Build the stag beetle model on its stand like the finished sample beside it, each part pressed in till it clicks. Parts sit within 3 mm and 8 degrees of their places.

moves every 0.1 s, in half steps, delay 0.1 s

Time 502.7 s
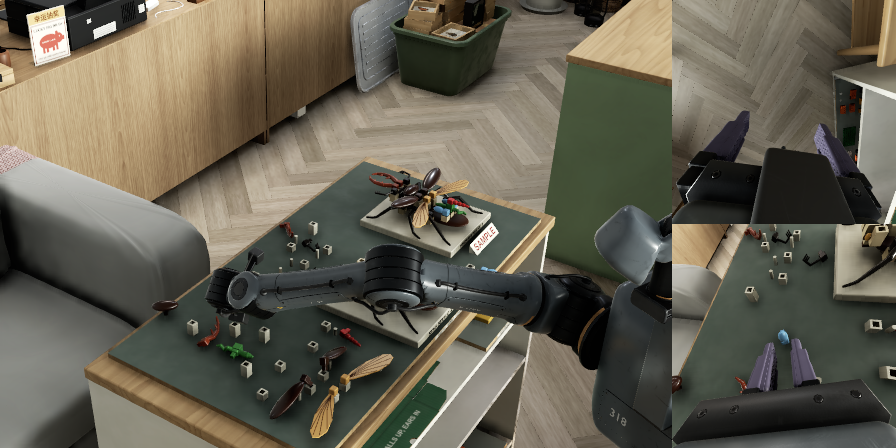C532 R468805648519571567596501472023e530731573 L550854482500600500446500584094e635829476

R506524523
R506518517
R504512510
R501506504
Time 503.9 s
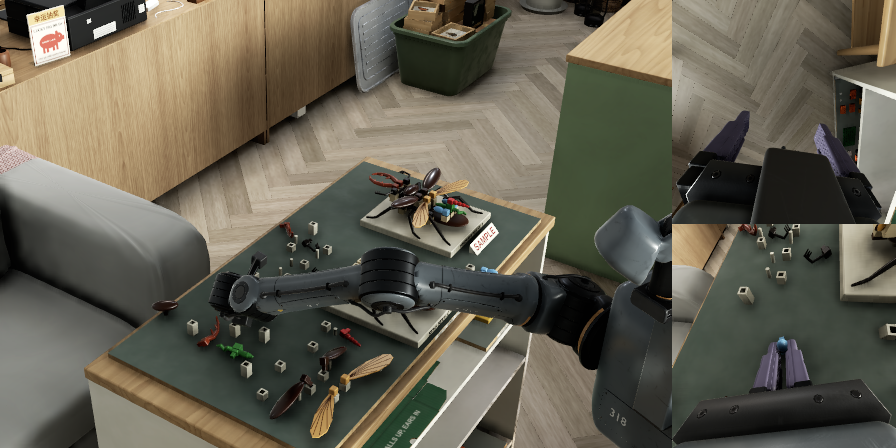C532 R469810652520571568596501471012e529733575 L550854482500600500446500584094e635829476

R500494500
R500486500
R500478500
R500472500
R500478500
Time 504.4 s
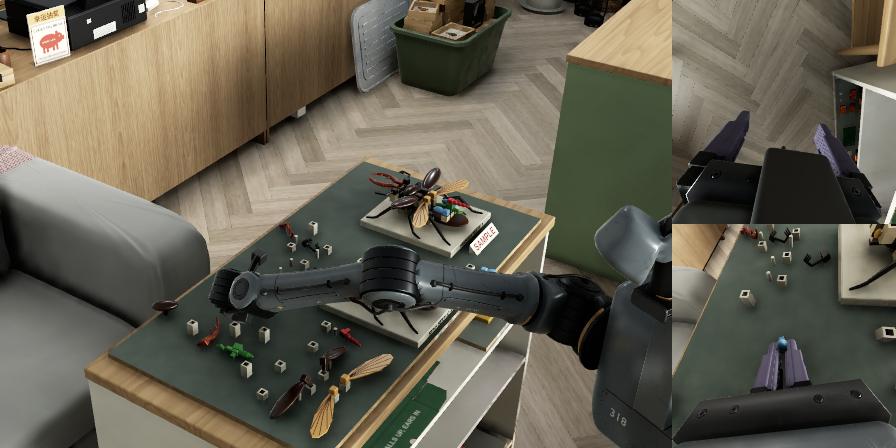C532 R469807652520571568596501471011e530731574 L550854482500600500446500584094e635829476

hold
hold
R538486506479488490500
R577470513457474481500
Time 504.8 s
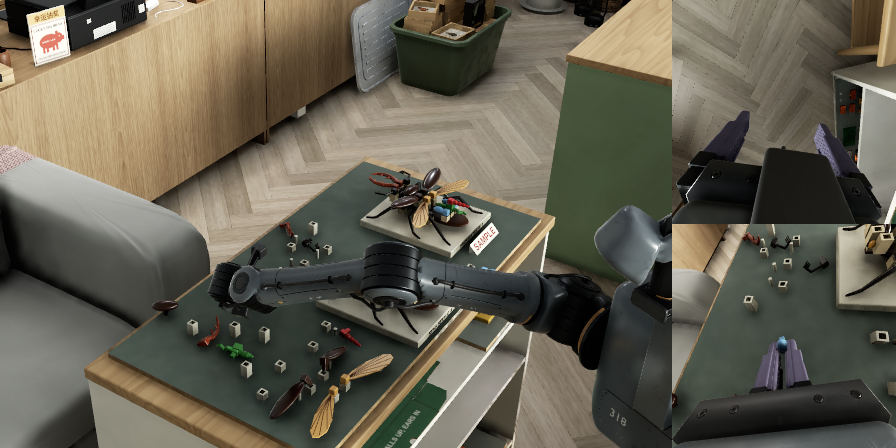C532 R470805652520572566596499472011e532725575 L550854482500600500446500584094e635829476

R592466517449470478500
R595468517449470478500
R596466513449470478500
R595464511449472478500
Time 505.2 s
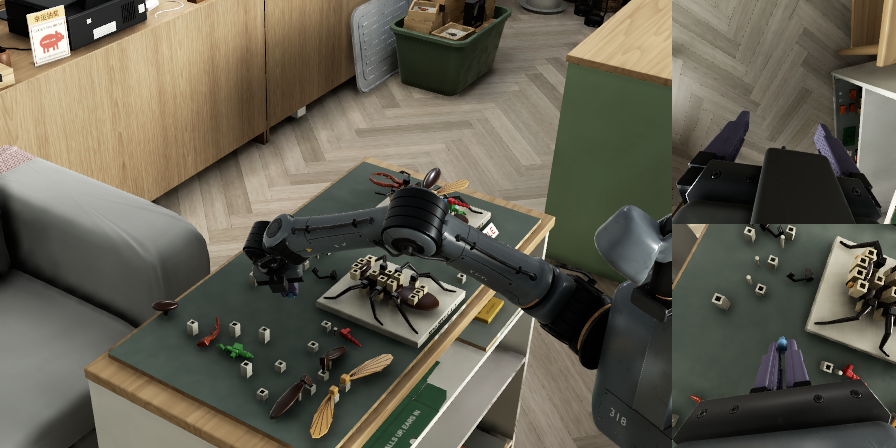C532 R490797656520589540597478500011e544703586 L550854482500600500446500584094e635829476

R595462514449472478500
R595462514449470478500
R598460514450470477500
R596458515450470477500
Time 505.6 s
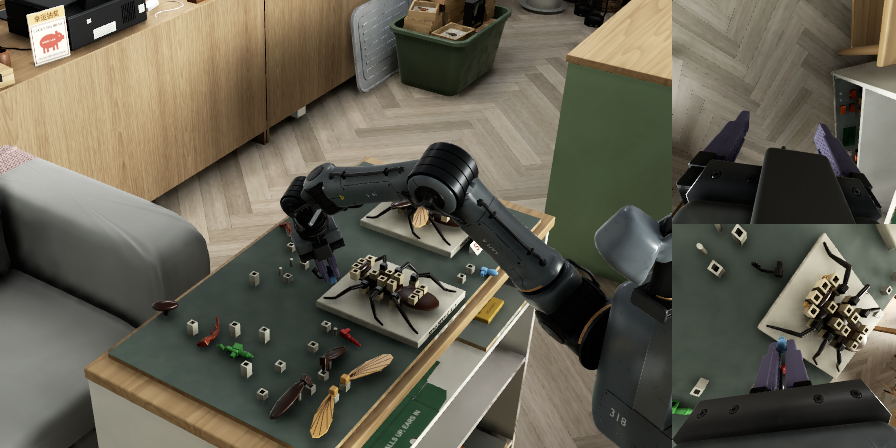C532 R512789659530595510589469532011e554694600 L550854482500600500446500584094e635829476

R596458515449470475500
R598456517450470477500
R598454517450470477500
R598456517450470477500
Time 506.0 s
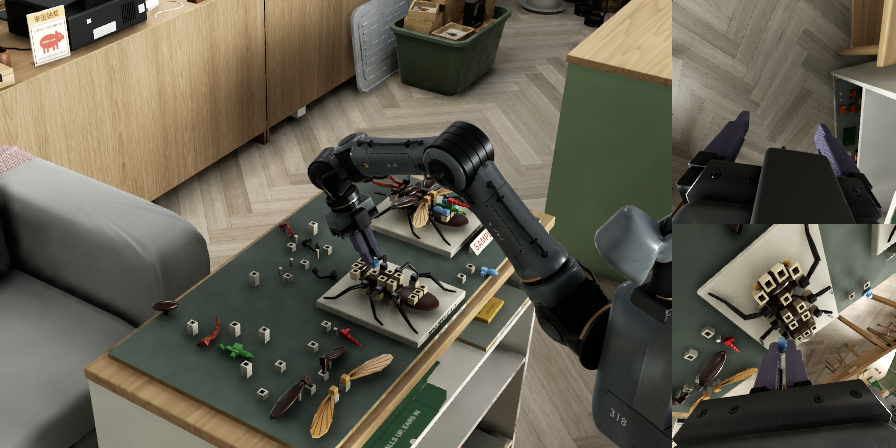C532 R533779662546587483573474563011e561692612 L550854482500600500446500584094e635829476

R591464516454472478500
R578476514460478481500
R551508508474486486500
R524540501489494495500
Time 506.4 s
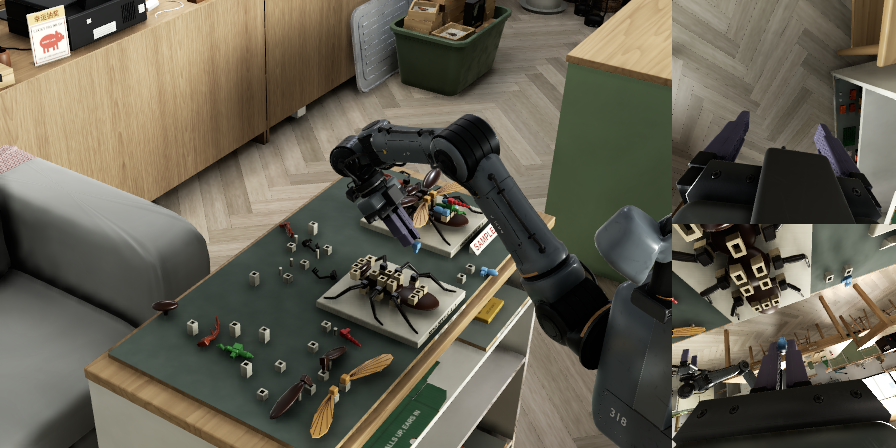C532 R552773665562571467556488582011e562695619 L550854482500600500446500584094e635829476

R508560497
R503570494
R500572494
R499566496
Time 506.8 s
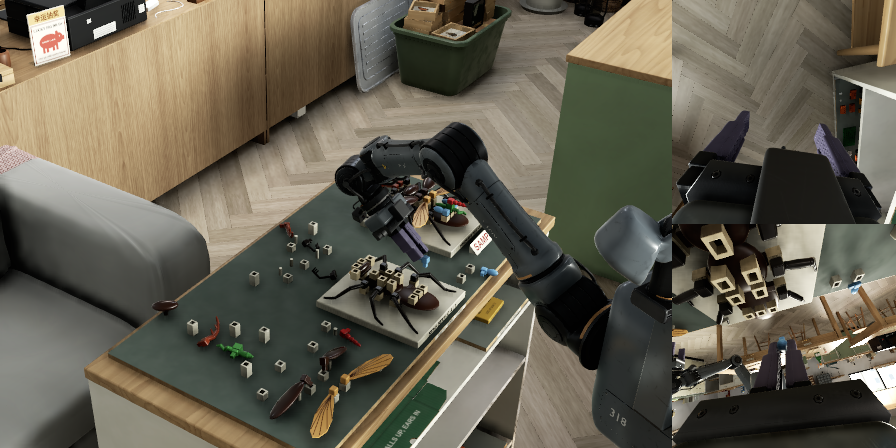C532 R554787664564569466555490583011e556702620 L550854482500600500446500584094e635829476

R500540497503502500500
hold
hold
hold
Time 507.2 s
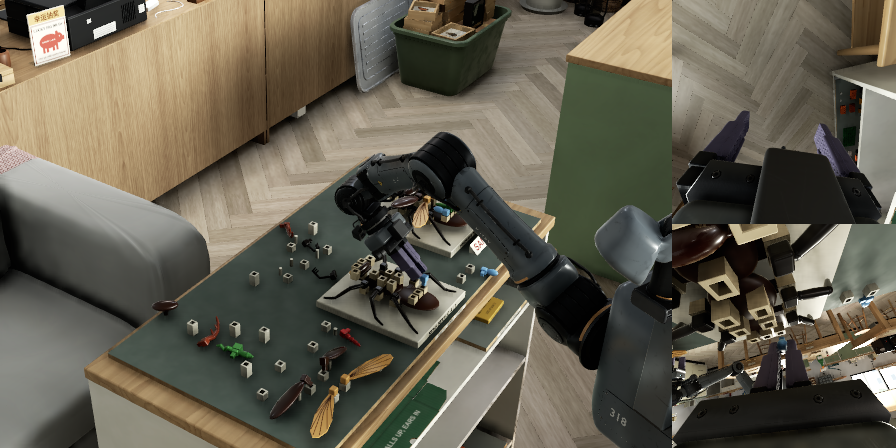C532 R554794664564569467555489583011e554704620 L550854482500600500446500584094e635829476

R499504501493500490500
R499508501487500485500
R499510501491500489500
R499510501
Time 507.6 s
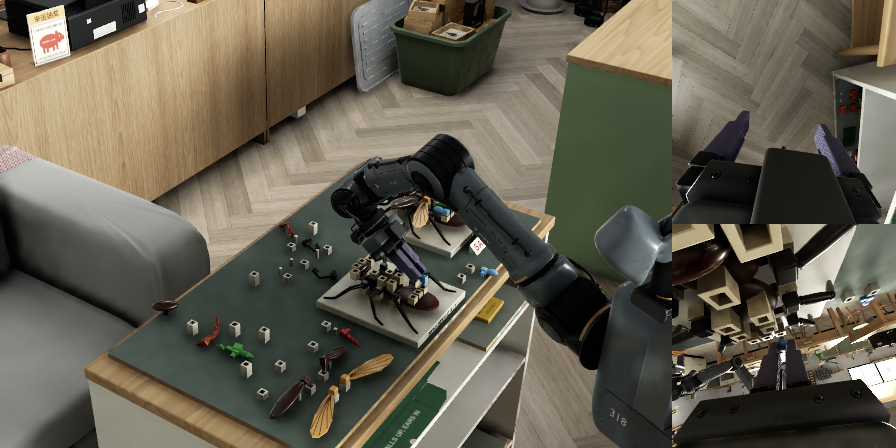C532 R553795664568563463555490583011e553708625 L550854482500600500446500584094e635829476

R500512500499500499500
R500510500
R501510499
R503506497
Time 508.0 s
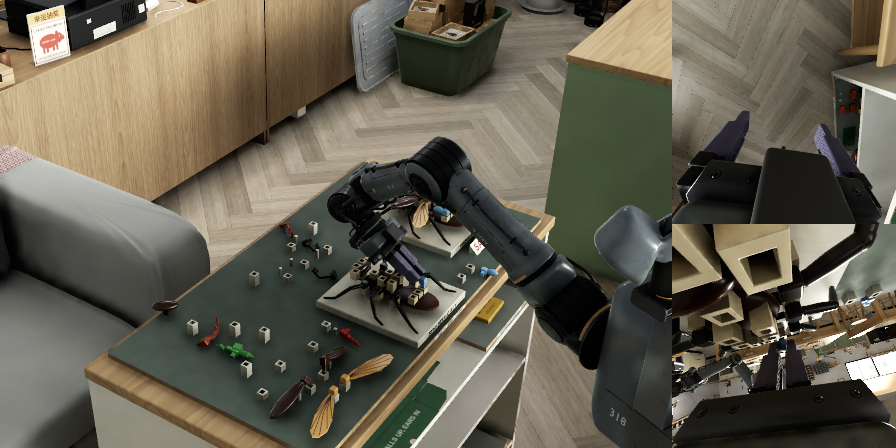C532 R553797664569562462554490583011e553710626 L550854482500600500446500584094e635829476

hold
hold
R503500497500500500510
hold
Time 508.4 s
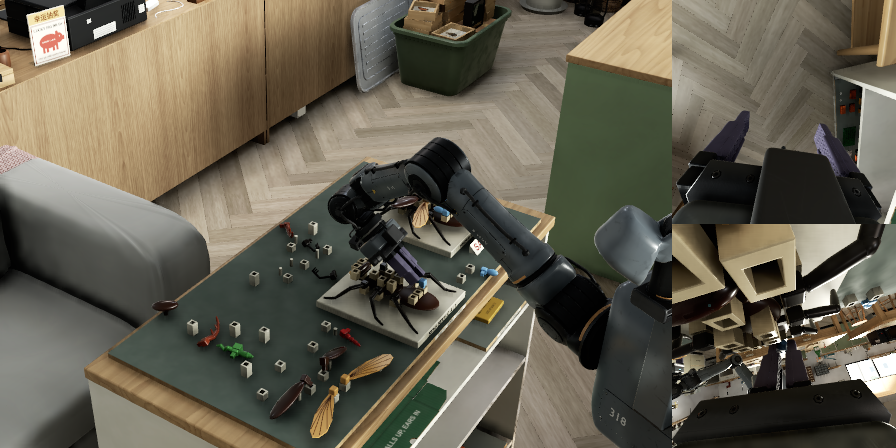C532 R553797664569562463554489583011e553710626 L550854482500600500446500584094e635829476

hold
hold
R499498501
R487488507
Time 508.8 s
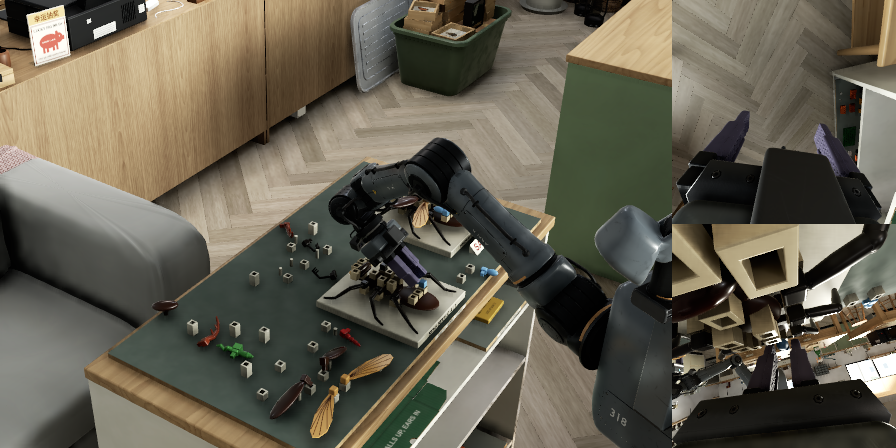C532 R553797664569562463554489583021e553710626 L550854482500600500446500584094e635829476

R478480512
R483486509
R497494503500502500479
R504484499506510503500
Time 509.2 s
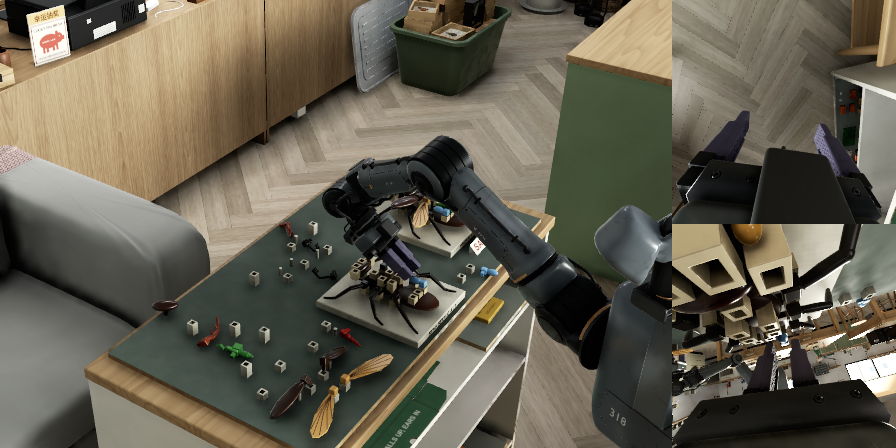C532 R550794666569562462555490583021e554709627 L550854482500600500446500584094e635829476

R504472496516520507500
R504478493526530511500
R508494491529540514500
R508502491530542515500
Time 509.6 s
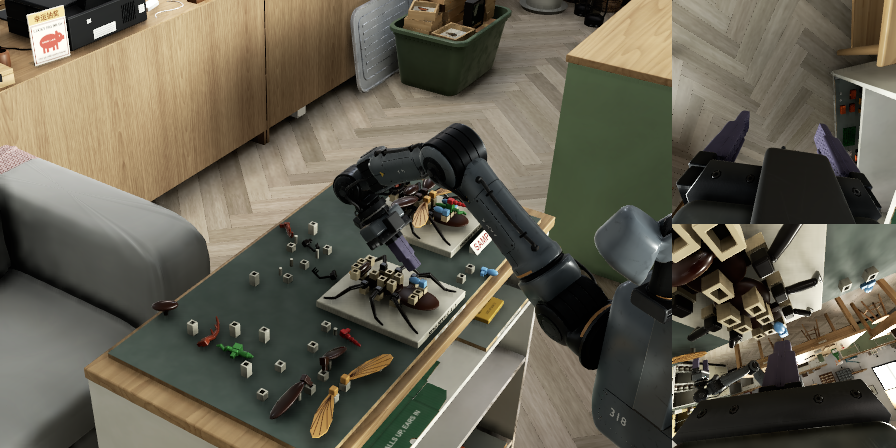C532 R551790664555574460573482566000e562699625 L550854482500600500446500584094e635829476

R508504491531542514500
R508502494533544515500
R508500494533544515500
R507500496533542515500e536458463
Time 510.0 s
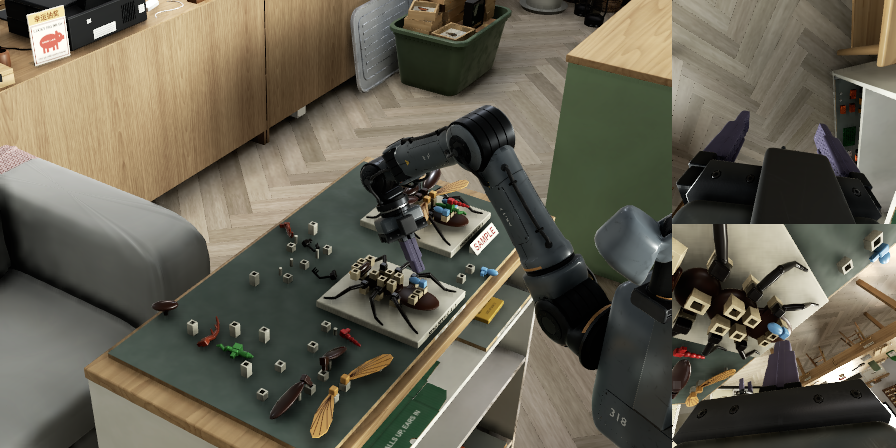C532 R553791663533588465592479533000e572689620 L550854482500600500446500584094e635829476

R508502497533542515500e520466453
R508500497531542516500e505472443
R508500497530542515500e491480435
R508498497531544514500e478488428
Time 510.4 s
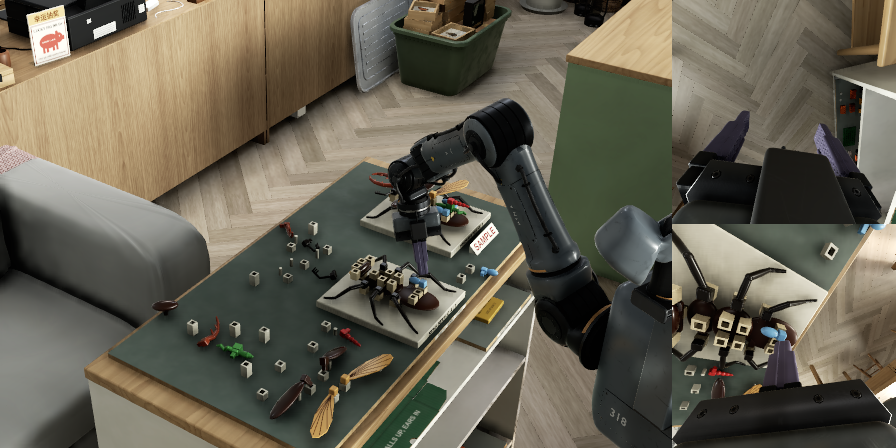C532 R555791662513597481599487497000e574682608 L550854482500600500446500584094e635829476

R510500498531542514500e469496426
R508512500526534514500e464506443
R506522500519524510500e463516464
R503522500510512504500e467518485
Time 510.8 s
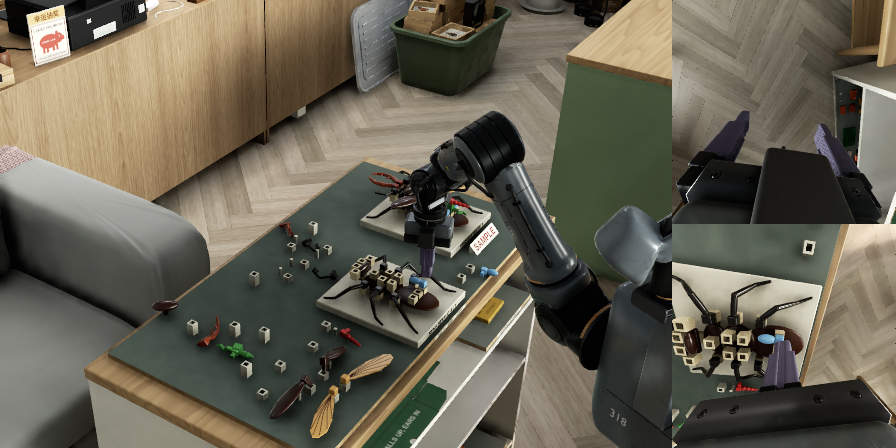C532 R557794662500600499595499470000e567683595 L550854482500600500446500584094e635829476

R500520500e476516499
R500522500e483512509
R501524499499500499500e487510513
R501526499e487510513
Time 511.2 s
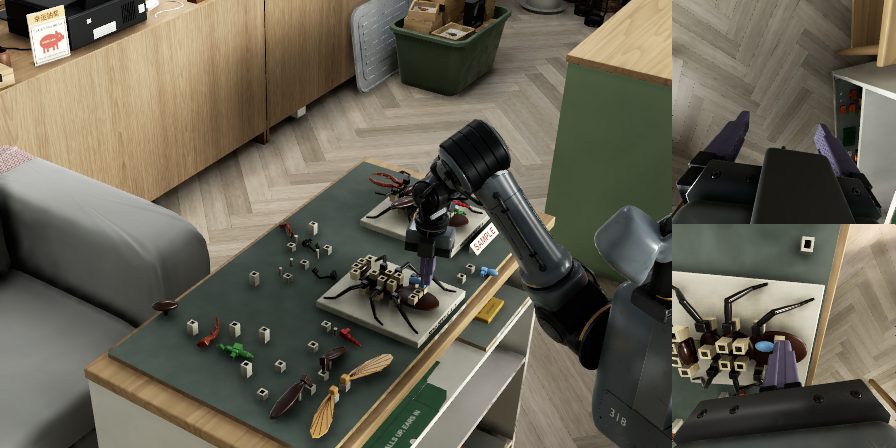C532 R557797662500600500595500469000e563686596 L550854482500600500446500584094e635829476

R501534499
R501534499
R503502497500500500510
R503502497500500500505
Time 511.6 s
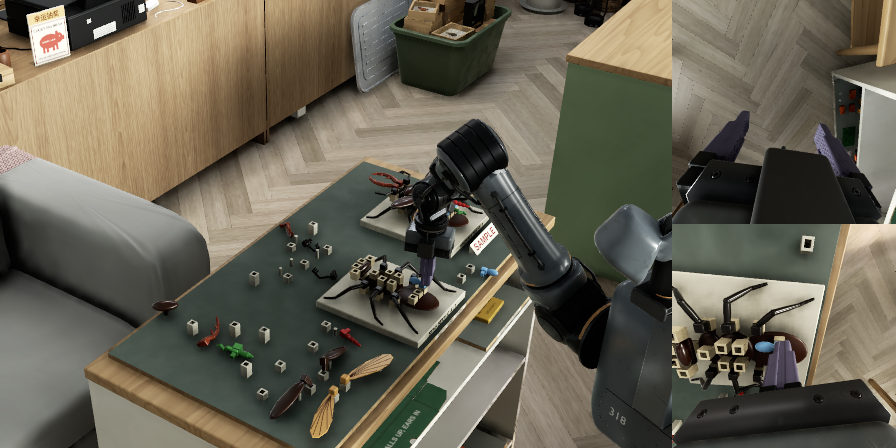C532 R557797662500600500595500469000e563686596 L550854483500600500446500584094e636829476

hold
R500502500
hold
hold
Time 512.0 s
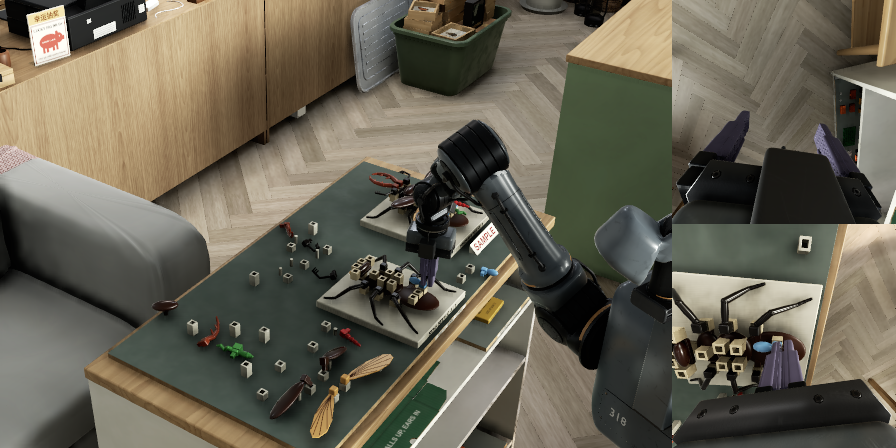C532 R558798662500600500595500469000e562686596 L550854482500600500446500584094e635829476

R499494501
R499488501
R500480500
R500476500
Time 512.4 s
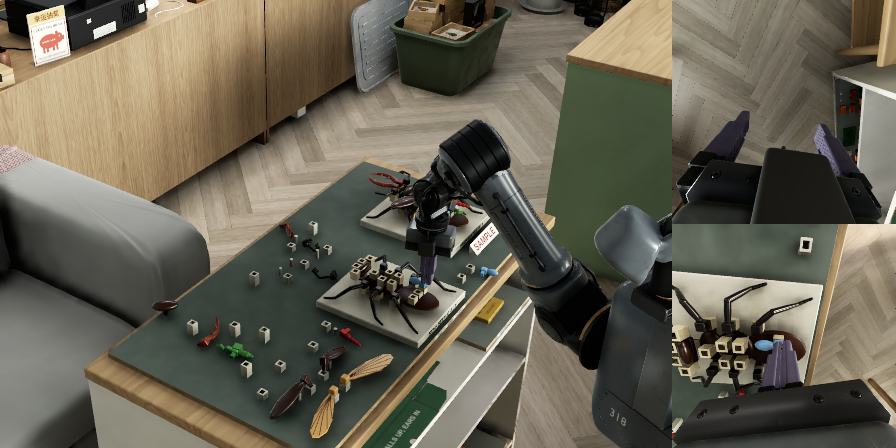C532 R557795662500600500595500469000e563685595 L550854482500600500446500584094e635829476

R500484500
hold
hold
R521498515499524504523e502500516
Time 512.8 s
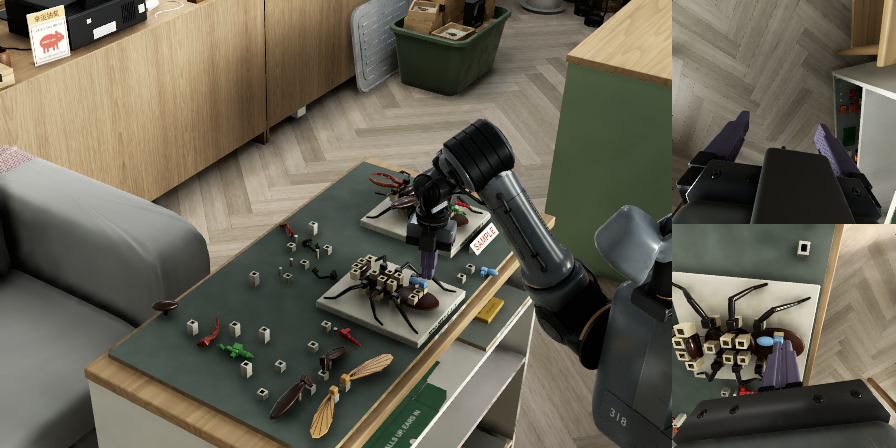C532 R557793662500600500595500469000e564684594 L550854482500600500446500584094e635829476

R544498529497548509500e500504531
R560508539497564511500e494512547
R566520544499572513500e490522560
R567526546499574513500e487530568
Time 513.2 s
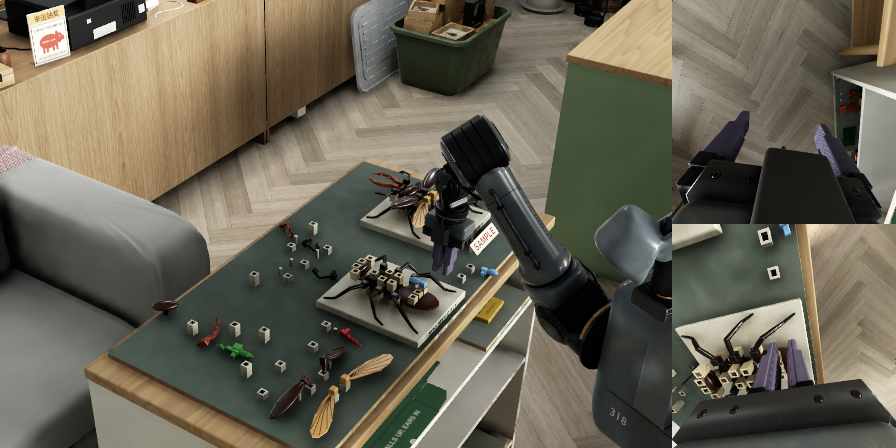C532 R569795670492600500571506430023e563687604 L550854482500600500446500584094e636828476

R569526547499574513500e483540572
R569524547499574513500e487546577
R570524548497576514500e494548578
R570524548497576514500e497556581
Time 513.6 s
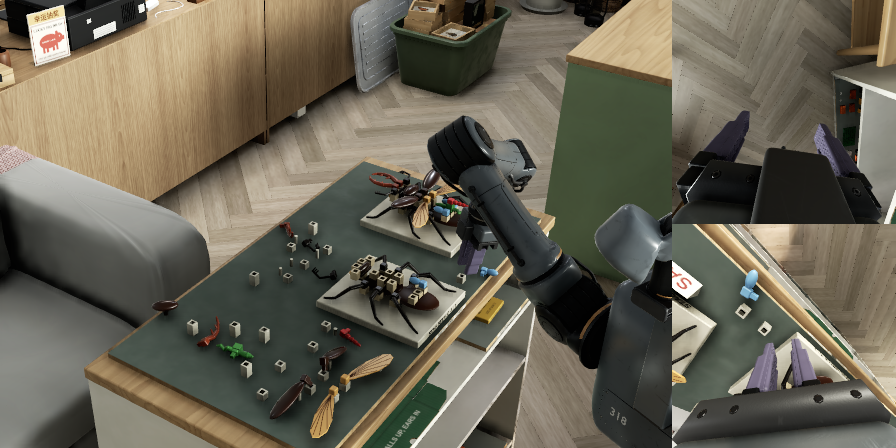C532 R584800680483598506521509403023e561697620 L550854482500600500446500584094e636828476

R570524548497574511500e511548575
R570524548499574513500e525536569
R563524544499570513500e525538563
R540516528499544507500e513528538
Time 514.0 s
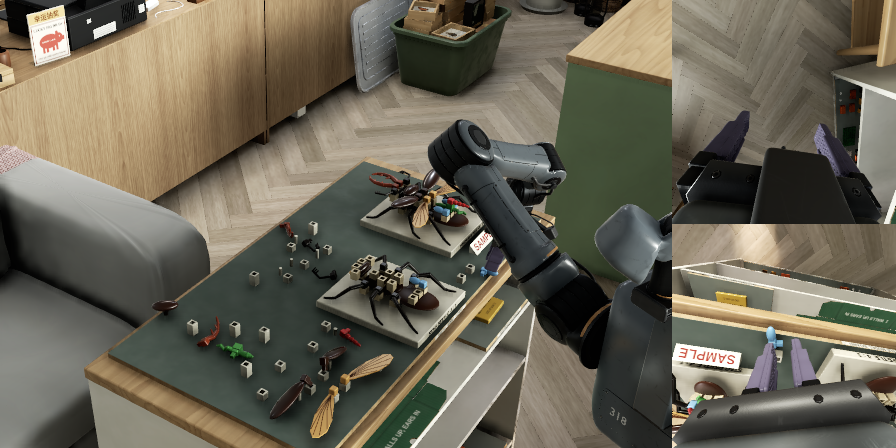C532 R600806691479597515465507407023e565706636 L550854482500600500446500584094e636828476

R513504510
hold
R499500499500500500500
R499504499
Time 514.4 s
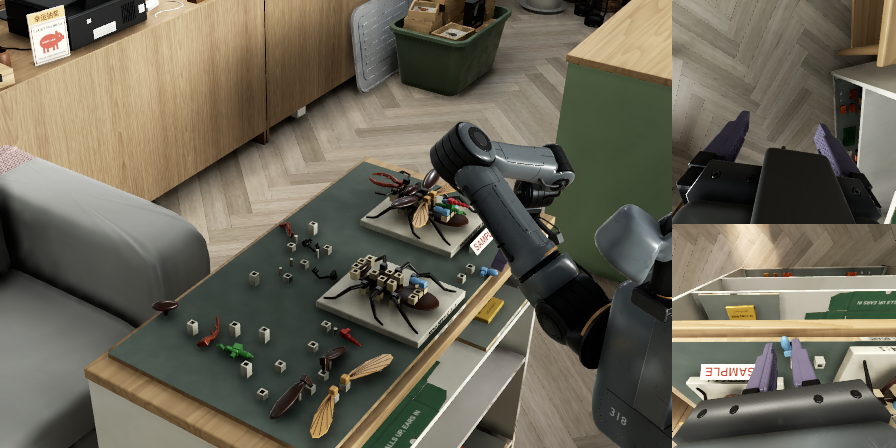C532 R601806692479596516459506409023e565708637 L550854482500600500446500584094e636828476

R496514501501496496500
R493524502504494493500
R492530503
R492530503501498499500e487526510
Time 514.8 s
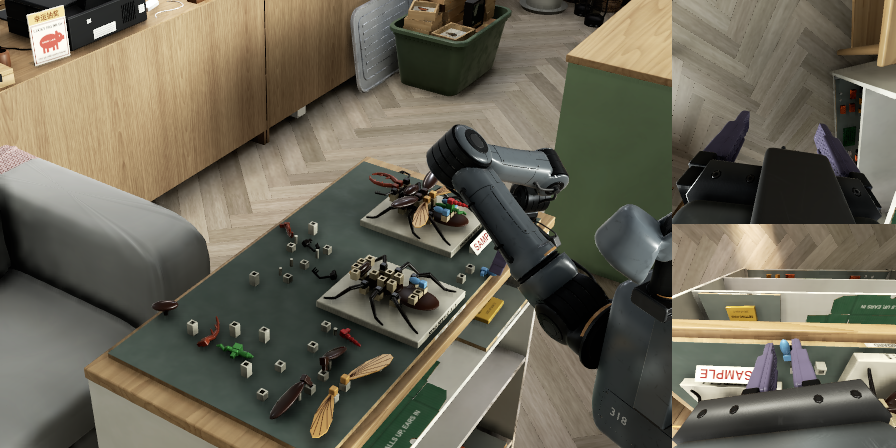C532 R600810692482597517461509408023e564709637 L550854482500600500446500584094e636828476

R496522504e486530512
R499514504e490524507
Re496512504
hold
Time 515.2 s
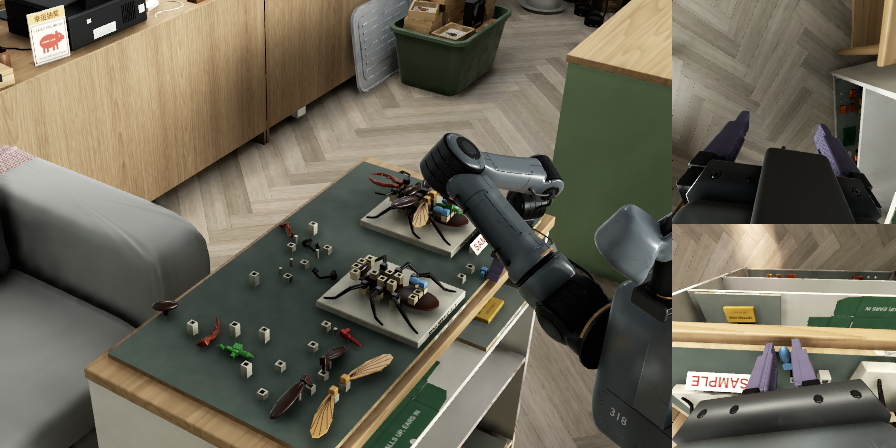C532 R599814693482597517462509408023e561715639 L550854482500600500446500584094e635828476

hold
R500500500500500500477
hold
hold
hold
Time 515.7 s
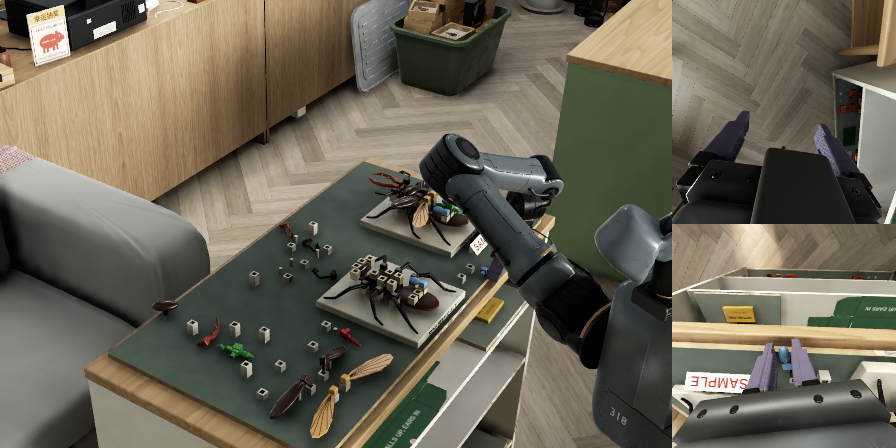C532 R599814693482597517462509408023e561714639 L550854482500600500446500584094e636828476

hold
hold
hold
R500492500
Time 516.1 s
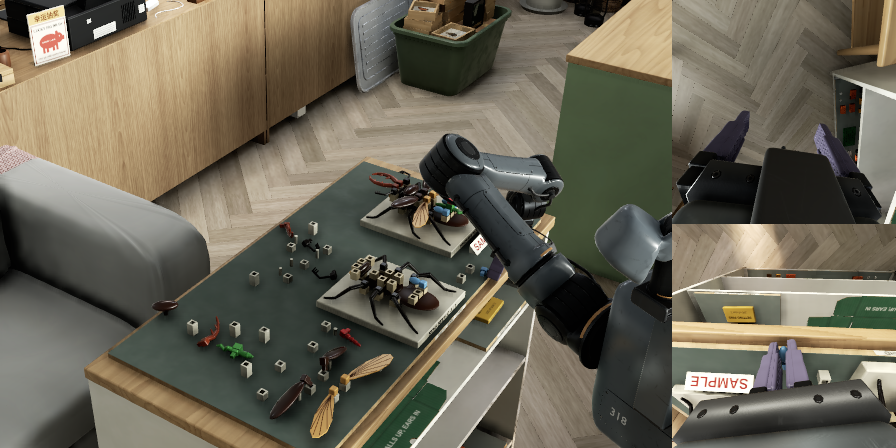C532 R599814693482597517462509408012e561714639 L550854482500600500446500584094e636828476

R500484500
R500476500
R500474500
R500482500
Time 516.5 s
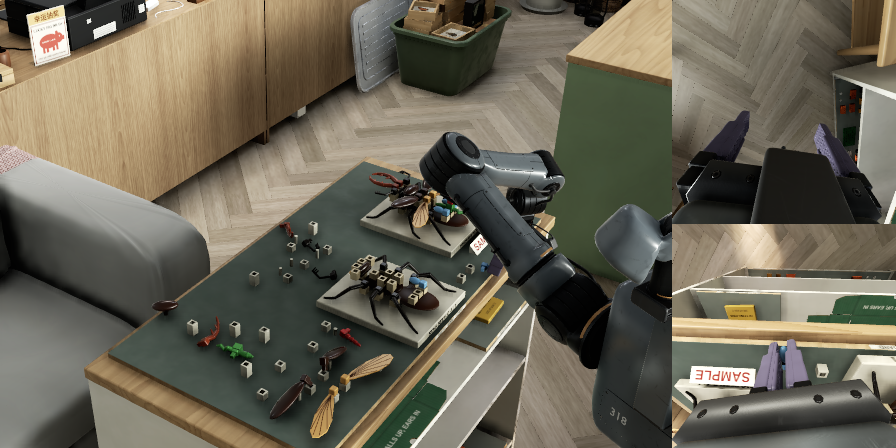C532 R599810693482597517462509408011e561712637 L550854482500600500446500584094e636828476

hold
hold
hold
R493462499501496501500
R479430493504486501500
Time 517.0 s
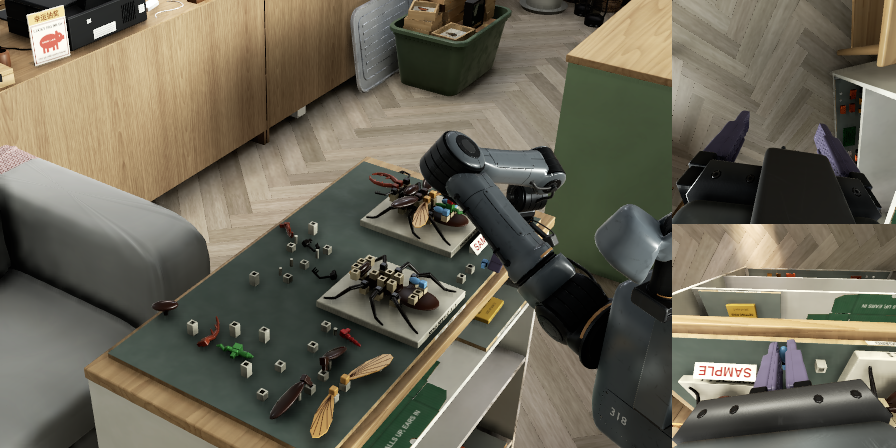C532 R599808693482597517462509408011e561711636 L550854482500600500446500584094e636828476

R442438485516464501500e488450438
R405466475525442502500e480452425
R385478466531430502500
R379482464534426502500
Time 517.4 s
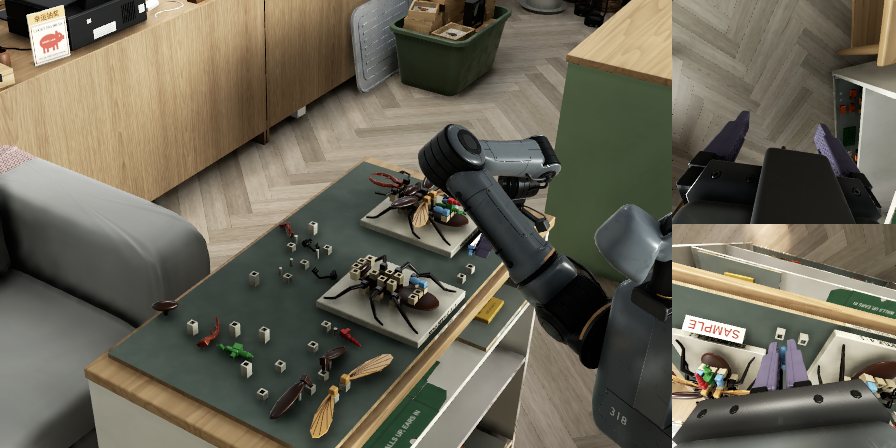C532 R584796689474594523494523403011e556702621 L550854482500600500446500584094e636828476

R378484465537426502500e489468425
R376482467540426502500e495468425
R378482465542428499500e480488425
R378482465547432498500e472504425
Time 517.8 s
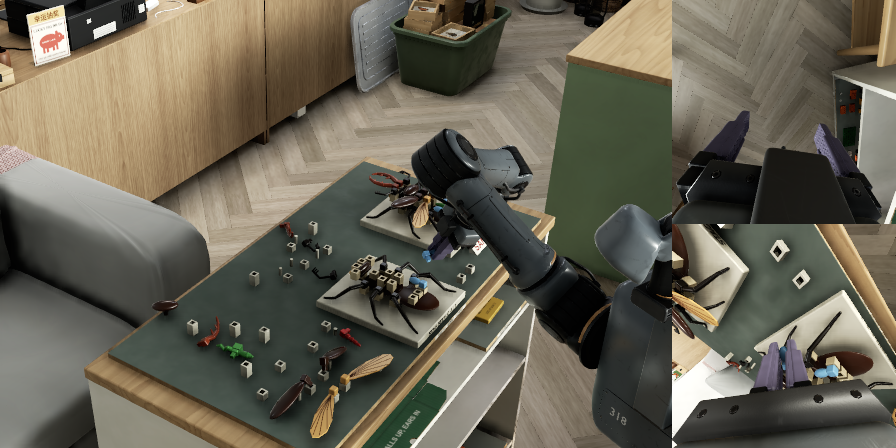C532 R556792681457585530544549425011e552697604 L550854482500600500446500584094e635828476

R376482464549434498500e471510424
R376482464552436495500e471516424
R378480465555438492500
R379480464558440492500
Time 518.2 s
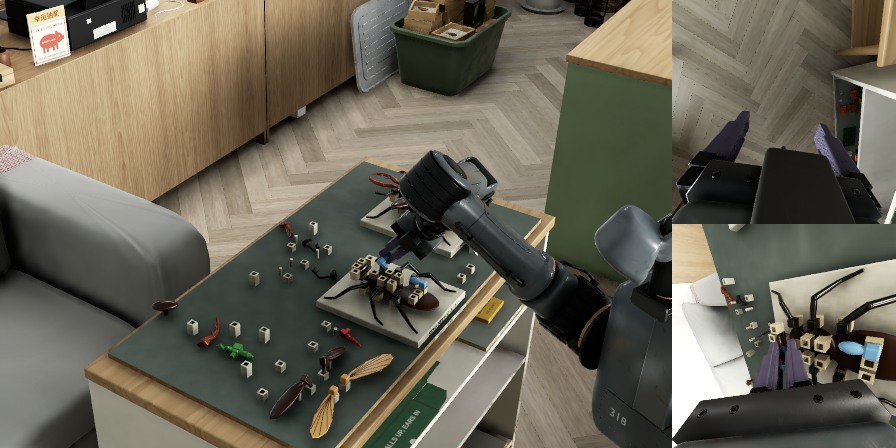C532 R529789673444574536572566478011e545701586 L550854482500600500446500584094e635828476

R379482464559444493500
R378480465561446492500e468560416
R378480465565450491500e469574411
R381480465568452490500e475580411
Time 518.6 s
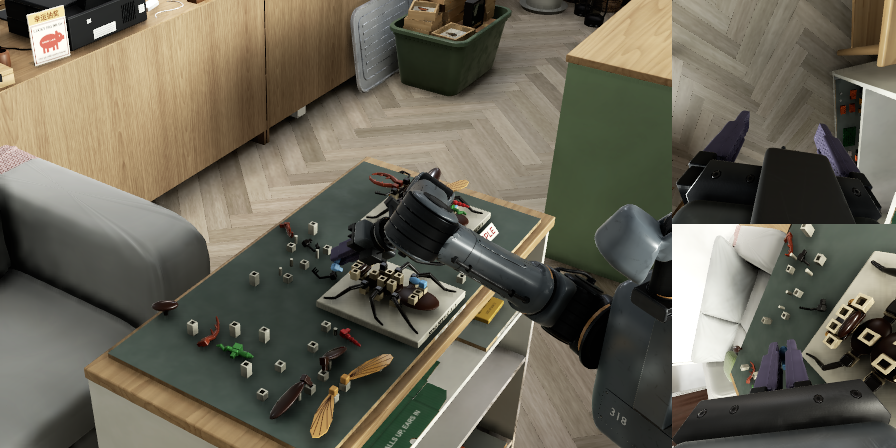C532 R502784665432561540573556539011e538713567 L550854482500600500446500584094e636828476

R381480465569456489500e483582417
R382482466569458489500
R395490468562464491500
R416506474549472492500
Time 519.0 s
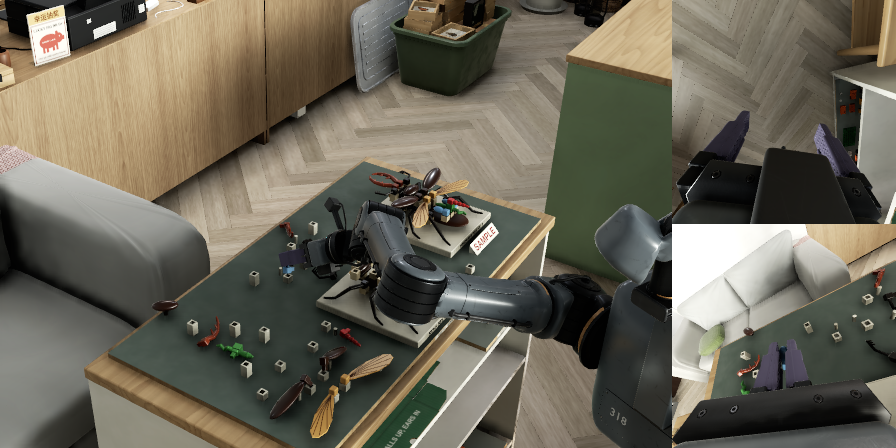C532 R476781657422545543555518582011e535731552 L550854482500600500446500584094e636828476

R452532487528484497500
R484554499511496500500
R500566503
R501570501
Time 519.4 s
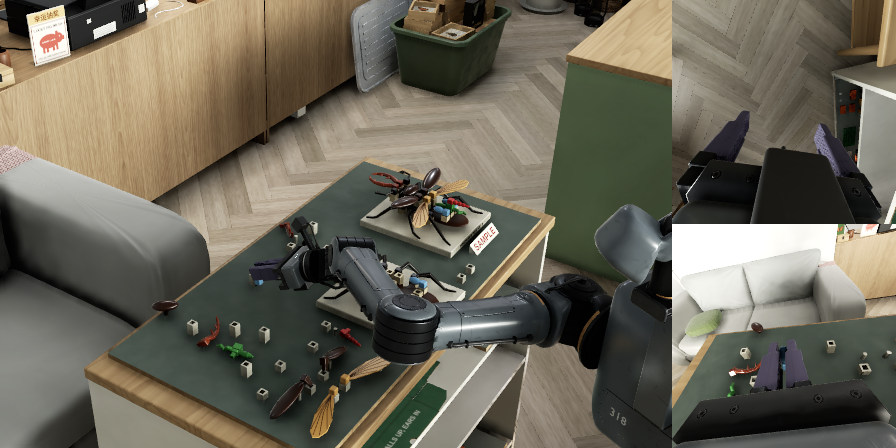C532 R467790654418539542546500589011e534742549 L550854482500600500446500584094e635828476

R501568501
R501564501e493522510
R501552501e493516510
R501534501e496510507
